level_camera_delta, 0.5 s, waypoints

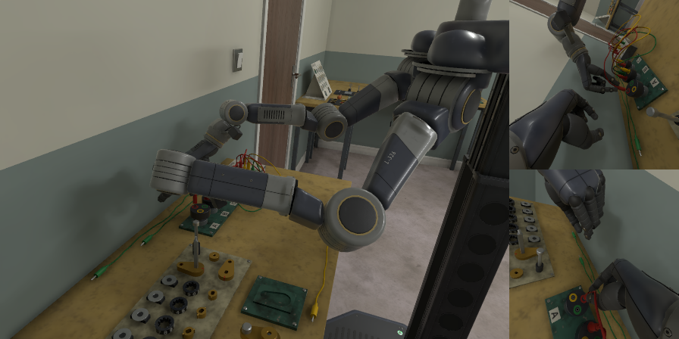R -136 427 805, 4 99 -12, -93 -1 -37, 0, tips 14 39 126, 16 56 126, 7 44 68, -10 42 60, -21 40 54. L -187 375 693, -47 80 37, -17 32 -93, 9, tips 15 -30 125, 16 -63 126, 7 -44 74, -10 -40 66, -21 -39 60. Base. Camera 1333, 2 40 91, 100 -6 0

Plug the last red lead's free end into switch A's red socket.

R501507501t501509497i501491498m500500500r500500500l500500500 L500500500500500500499t499500500i500500500m500500500l500500500 B500500500
